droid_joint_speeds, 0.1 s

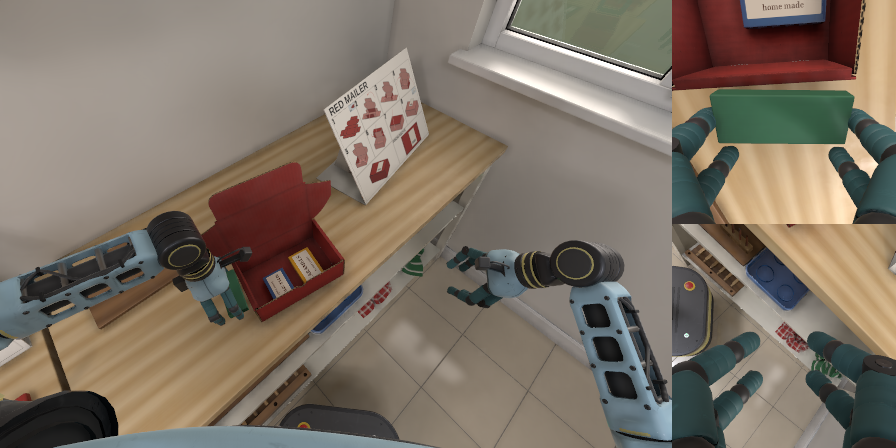R joints -7 29 3 116 57 -86 10, 418 -220 128, 24 50 -83, 96 0 28, 36, tips 19 -26 131, 19 26 131, -19 27 131, -19 -27 131. L joints 13 65 -40 124 55 -84 82, 343 270 95, 1 0 -100, -83 -56 -1, 96, tips 19 54 130, 19 -58 130, -19 -47 132, -19 47 132. Torso joints 798. Base. Head 6 54. Camera 125 8 689, 59 6 -81, 10 -99 0

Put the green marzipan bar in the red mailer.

[0.00, 0.00, 0.00, 0.00, 0.00, 0.00, 0.00, 0.67, 0.000, 0.000, 0.000, 0.000, 0.000, 0.000, 0.000, 0.000, 0.000, 0.000, 0.000, 0.000, 0.28, -0.29, -0.18, -0.16, -0.05, -0.20, -0.66, 0.28, 0.000, -0.020, 0.000, 0.000, 0.040, 0.001, 0.000, 0.030, 0.000, 0.000, -0.030, 0.000, 0.000, 0.000, 0.000, 0.00, 0.00, 0.00]
